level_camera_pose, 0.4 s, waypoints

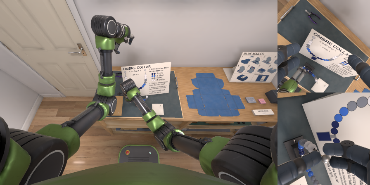R -58 787 438, 5 82 58, 6 -58 81, 6, tips 0 -12 128, 12 8 128, -12 14 131. L -89 441 565, -7 91 41, 82 -18 55, 72, tips 0 45 145, 12 -43 147, -12 -44 146. Base. Camera 1769, 0 87 50, 100 0 0
R485697360505582558506442581006t500500500i500500500m500500500 L478610391493591541582482555072t500500500i500500500m500500500 B500500500

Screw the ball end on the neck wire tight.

R485697360504582558506442581015t500495501i500508502m500502500
